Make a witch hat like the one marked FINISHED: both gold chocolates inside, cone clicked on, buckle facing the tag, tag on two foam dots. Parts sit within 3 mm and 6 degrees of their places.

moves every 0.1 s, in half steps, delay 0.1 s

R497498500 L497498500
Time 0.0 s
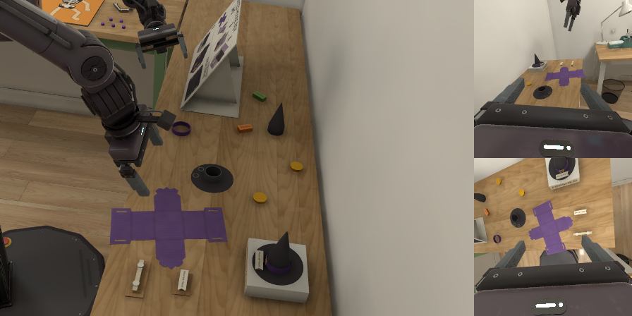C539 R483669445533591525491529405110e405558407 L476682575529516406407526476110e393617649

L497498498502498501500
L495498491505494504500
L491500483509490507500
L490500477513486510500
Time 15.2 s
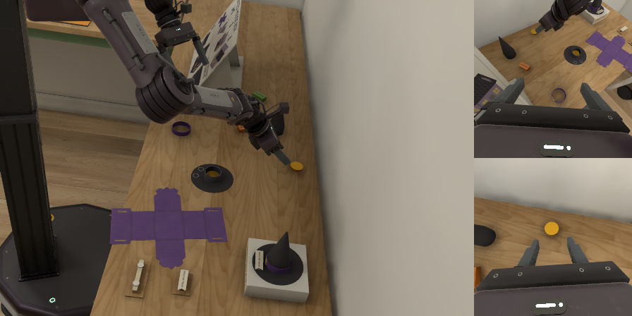C539 R569727539564576516525500403054e485639467 L495691582552571452432500427110e424619681

R533508513
R515504507
hold
hold
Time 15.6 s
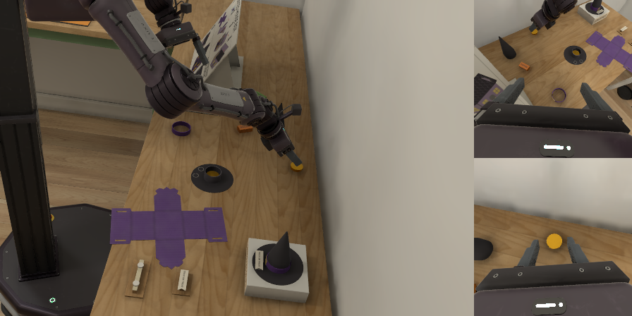C539 R576729542563576516525500403054e488642475 L495691582552571451432500427110e424619681

hold
R498498499
hold
R498498499
R500498497
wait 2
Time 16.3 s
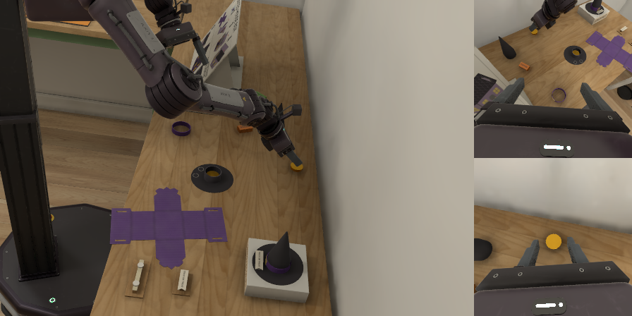C539 R577729541564575516525500403054e488642475 L495691582552571451432500427110e424619681

hold
R503506502500498500496
R510516503
R513524506
R515528507
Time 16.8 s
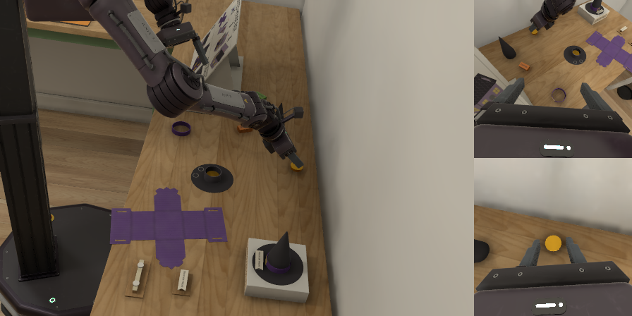C539 R579731542563575517526500403050e489642476 L495691582552571452432500427110e424619681

R511524506
R504516501501500498496
R501508498
R498504499500500500496
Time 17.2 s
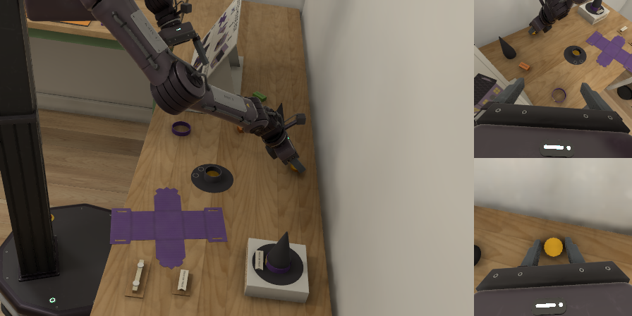C539 R581737542564575517526500403046e490644482 L495691582552571451432500427110e424619681

hold
R497498500498500499496
hold
R497498500500500500496
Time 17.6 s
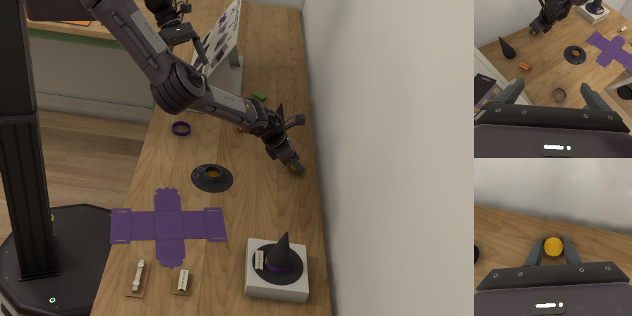C539 R581737542564575517526500403038e490645483 L495691582552571451432500427110e424619681

hold
R498498499
hold
R498498499500500500496
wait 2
R496482499
R490468497
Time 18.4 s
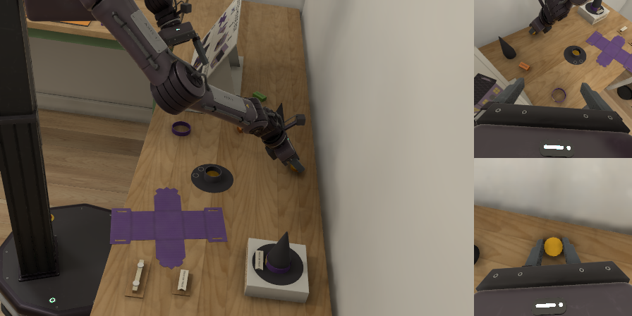C539 R581737542564575517526500403036e490645483 L495691582552571451432500427110e424619681

R472464490
R450466483500502500500
R429468477
R416472474501502498500
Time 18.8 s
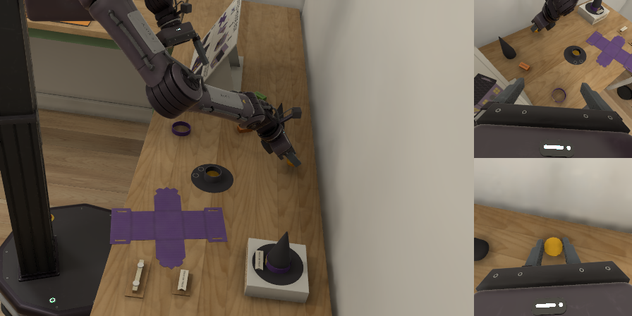C539 R575730540564575516525500403036e488642474 L495691582552571451432500427110e424619681

R410478472500502500500
R408482471500502500500
R408486471500502500500
R408490471500502500500
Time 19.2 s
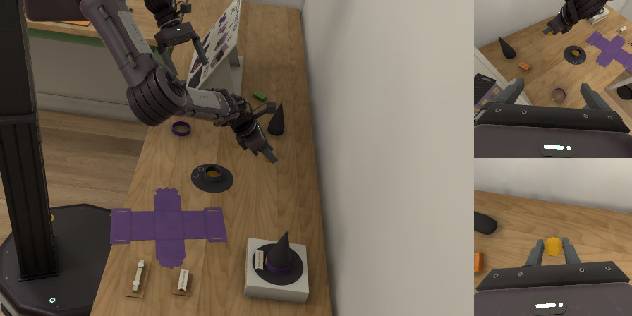C539 R556725534564575516524500403036e481636459 L495691582552571451432500427110e424619681

R408494471500502500500
R408498471500502500500
R407500472
R408504471498502499500
